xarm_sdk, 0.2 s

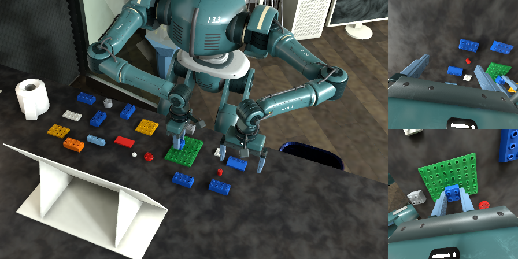R 385 55 39, 0 0 -100, 100 -1 0, 30. L 464 295 125, 0 0 -100, 0 -100 0, 110. Base. Camera 1390 462 1169, -67 -24 -70, -37 93 4
right.set_servo_cartesian([385.3, 54.7, 38.8, 180.0, 0.0, 89.4])
right.set_gripper_position(235)
left.set_servo_cartesian([464.4, 295.5, 125.3, -180.0, 0.0, 0.0])
left.set_gripper_position(850)
base.move(0.0, 0.0, 0.0)

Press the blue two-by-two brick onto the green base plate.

right.set_servo_cartesian([384.7, 58.8, 36.8, 180.0, 0.0, 89.9])
right.set_gripper_position(3)
base.move(-0.1, -0.1, 0.0)
